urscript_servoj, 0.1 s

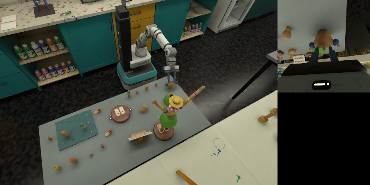R joints 94 35 56 -11 46 16, -21 -779 804, -18 -67 -72, 96 -27 0, 34. Torso joints 55. Base. Camera -549 -1325 1662, 23 52 -82, 92 -39 1
servoj([1.6348, 0.6107, 0.9723, -0.1961, 0.8113, 0.2876])
rq_move(177)
set_torso([0.055])
set_base([0.000, 0.000, 0.0000])

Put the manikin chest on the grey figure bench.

servoj([1.6315, 0.5814, 0.9989, -0.1988, 0.8135, 0.2915])
rq_move(140)
set_base([0.000, 0.000, -0.0001])
